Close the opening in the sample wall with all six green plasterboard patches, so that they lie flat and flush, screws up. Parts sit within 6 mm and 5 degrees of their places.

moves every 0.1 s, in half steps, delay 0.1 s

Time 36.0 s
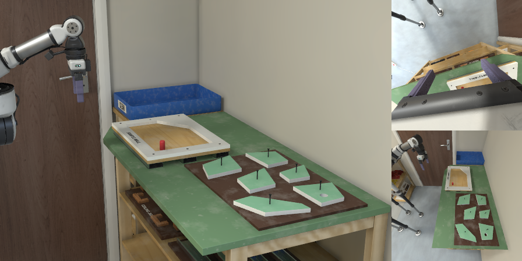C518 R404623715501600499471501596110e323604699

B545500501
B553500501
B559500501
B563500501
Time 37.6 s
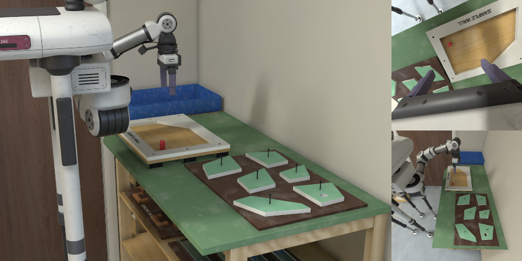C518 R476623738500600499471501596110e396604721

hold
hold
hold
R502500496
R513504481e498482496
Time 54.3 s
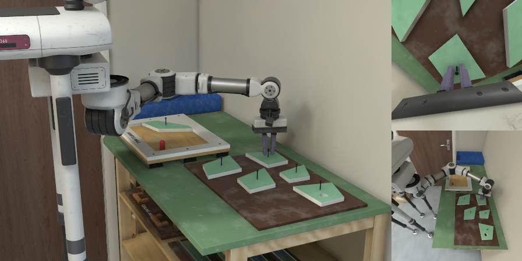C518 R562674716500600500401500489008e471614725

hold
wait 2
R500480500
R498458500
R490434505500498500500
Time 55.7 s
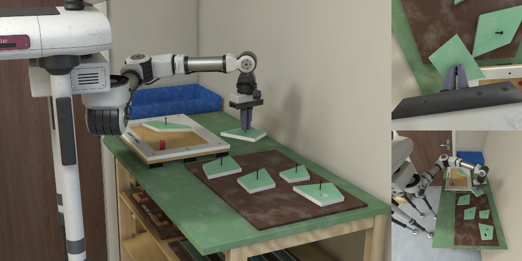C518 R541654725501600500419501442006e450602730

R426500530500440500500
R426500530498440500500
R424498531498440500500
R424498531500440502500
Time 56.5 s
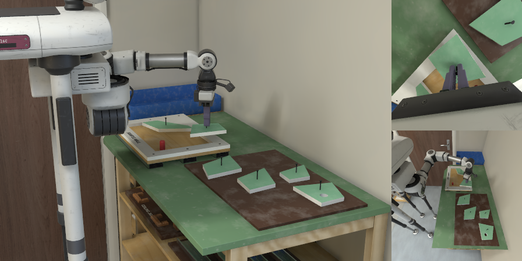C518 R507655739500600500493500400006e417599728

R459532516
R479530509
R492520504e492518500
R498512500
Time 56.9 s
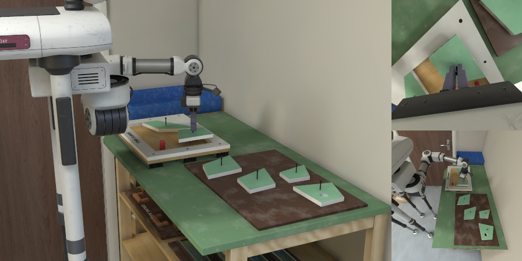C518 R498661743500600500501500400006e408602726

R500506500
R500504500
hold
hold
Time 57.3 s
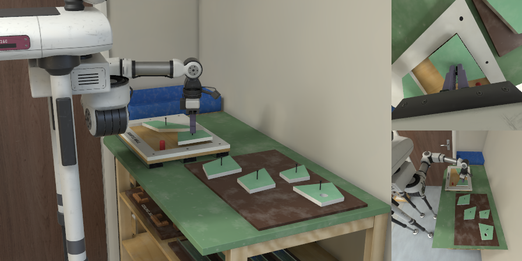C518 R497663743500600500501500400006e408604726

hold
R500502500
R500506502
R500510502
R500510500
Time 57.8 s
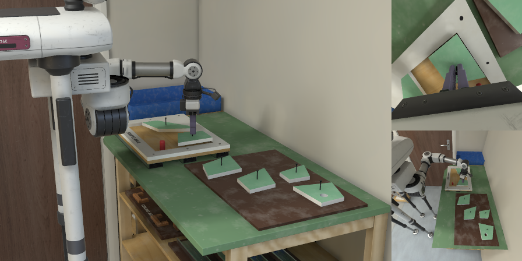C518 R497664743500600500501500400006e408605726

R500512500
R500512500
R502512498
R504510498
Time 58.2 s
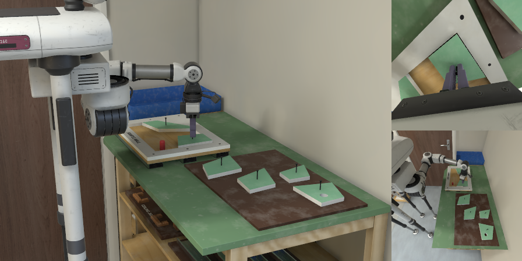C518 R497667743500600500501500400006e408606726

R504508498
R500506500
R500504498
hold
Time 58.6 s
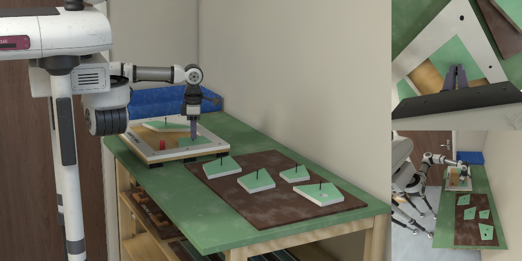C518 R498668743500600500501500400006e408607727

hold
R500502500500500500518
hold
hold
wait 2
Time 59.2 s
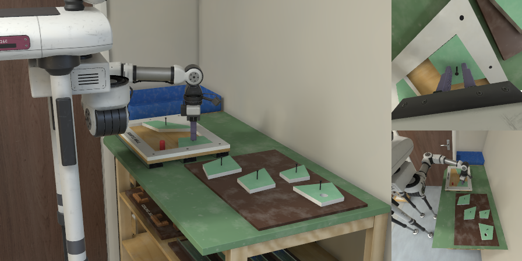C518 R498669743500600500501500400024e408607727

hold
R500488500
R500464500
R509450485
R528448458
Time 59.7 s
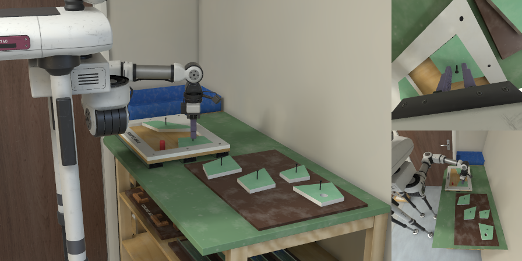C518 R498665743500600500501500400024e408605727

R546460433
R555478419500498500500
R557492413
R559498410500496500500
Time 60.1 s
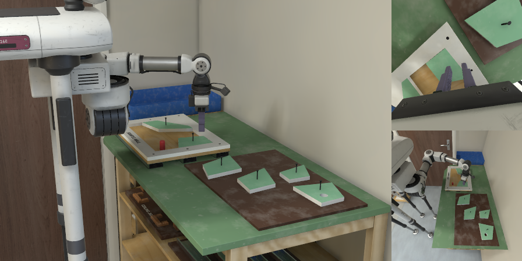C518 R506657730500600500502500400024e415599728

R561500410
R561500410498496500500
R559500412
R559500412500496498500
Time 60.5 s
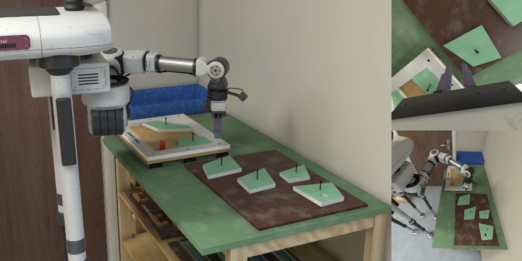C518 R519657710499600500505500400024e431597729

R559500410
R559502410500498500500
R559504410498496500500
R559508410
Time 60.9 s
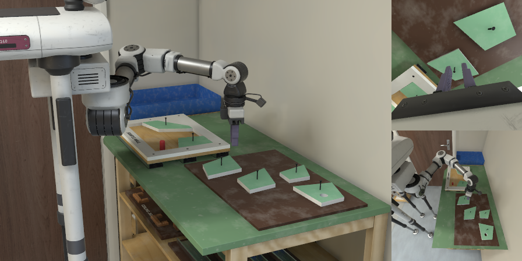C518 R532657691500600501507501400024e450594728

R555514417500498498500
R552522423500498498500
R541526440
R524528463
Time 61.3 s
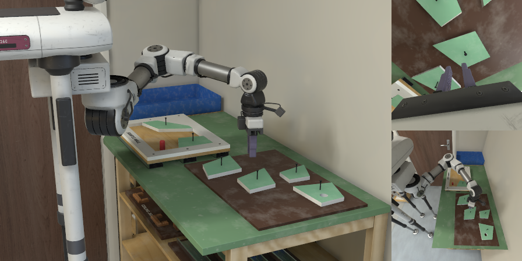C518 R544660672500600500509500400024e469594723

R511524483
R504516494
R500510498
R500504500
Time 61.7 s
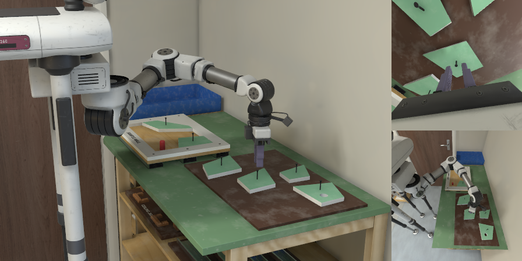C518 R548665667500600500509500400024e475597721

hold
hold
R498514504
R496530504
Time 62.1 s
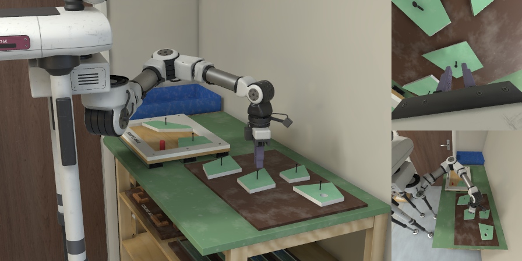C518 R548666667500600500509500400024e475597721

R498536502
R500532500
R500524500
R500514500
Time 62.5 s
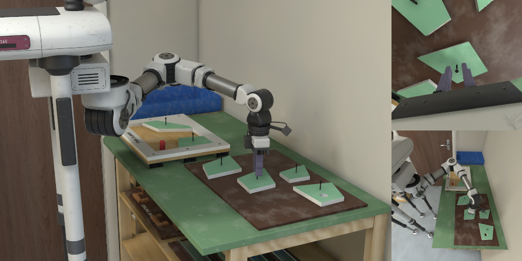C518 R548673668500600500509500400024e475600721

R500508500
R500502500
hold
R500500500500500500476
R500500500
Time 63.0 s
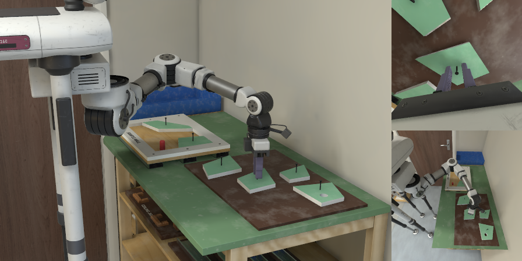C518 R548674668500600500509500400024e476601721

hold
hold
hold
hold
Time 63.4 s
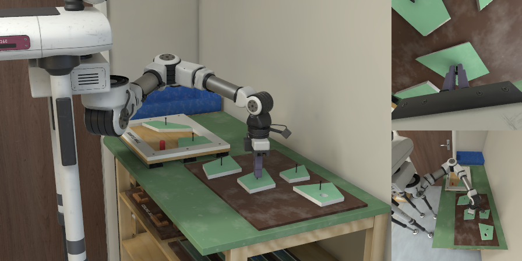C518 R548674668500600500509500400007e476601721

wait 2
R500478500
R498454502
R493432512e482472501
R485420525500496500500e468468506
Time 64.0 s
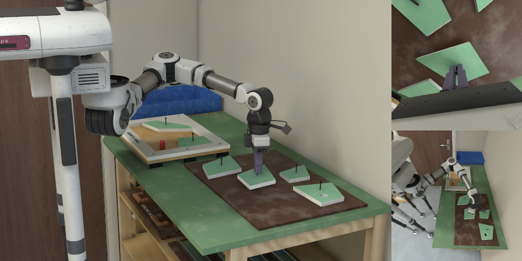C518 R547669668500600500509500400006e475599721

R469430552500486500500e443470515
R452454577500476502500
R445476591500464502500
R443490593500456500500
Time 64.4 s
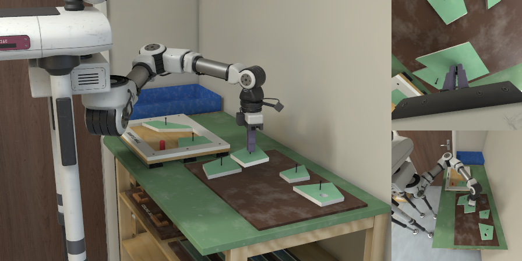C518 R541655678500600500519500402006e462593724

R441498594500452500500
R441500596500452500500
R443500595500452502500
R443500595500452502500
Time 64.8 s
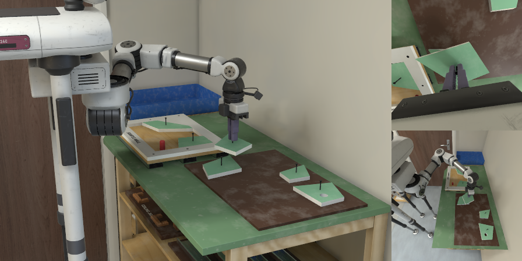C518 R528654699500600500552499414006e442591728

R441500596502452500500
R441500596502450500500
R441498594500450500500
R441500594500452500500
